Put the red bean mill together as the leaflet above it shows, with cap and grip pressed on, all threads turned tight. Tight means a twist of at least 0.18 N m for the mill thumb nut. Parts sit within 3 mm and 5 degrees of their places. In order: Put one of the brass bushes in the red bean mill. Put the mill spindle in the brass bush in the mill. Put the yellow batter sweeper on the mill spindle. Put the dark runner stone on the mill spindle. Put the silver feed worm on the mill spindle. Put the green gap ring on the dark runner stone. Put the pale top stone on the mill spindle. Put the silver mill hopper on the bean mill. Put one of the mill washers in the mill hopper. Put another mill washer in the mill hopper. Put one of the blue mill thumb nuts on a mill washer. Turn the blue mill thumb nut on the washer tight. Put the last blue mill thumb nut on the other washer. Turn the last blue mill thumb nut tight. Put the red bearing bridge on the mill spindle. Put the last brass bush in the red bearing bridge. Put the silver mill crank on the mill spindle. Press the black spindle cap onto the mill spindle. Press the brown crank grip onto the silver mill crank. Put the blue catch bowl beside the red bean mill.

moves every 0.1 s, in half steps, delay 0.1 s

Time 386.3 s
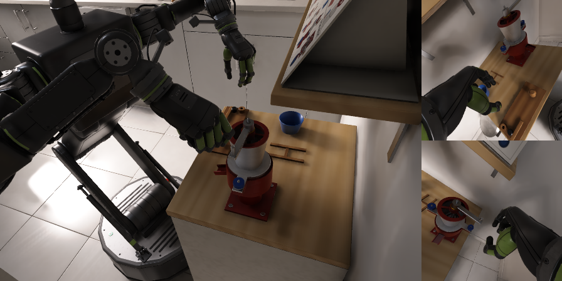C543 R485593352505600508593498464014t518526607i517568608m506543574r490540566l479539560e396576327 L506619450493600494440501580040t515483624i524428626m507426626r490460566l479461559e488585548

R458488467511498498500 L491564546504540495500t500497499i500504499m500504499
R477492481 L491566546502538494500t500497500i500501500m500503500
R490496493 L493566547502538494500t500495499i500503499m500503499r500500499e455514524
L493566547502538494500t501487497i499505498m500505498r500500497l500500497
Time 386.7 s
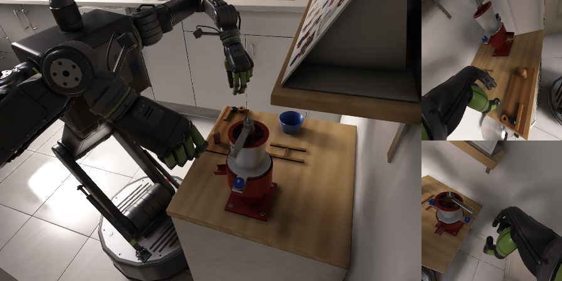C543 R476590345507598516594500465014t518526607i517568608m506543574r490540566l479539560e385578324 L505634460494600497465501594028t515476624i524433625m507432625r490460566l479461559e476588556

L491564546499540494500t499500500i500499500m500499500r500499500l500501500
R498500499 L491566546501540496500t500504501r500500501
L493564544502538494500l500500502
L494550535502530494500
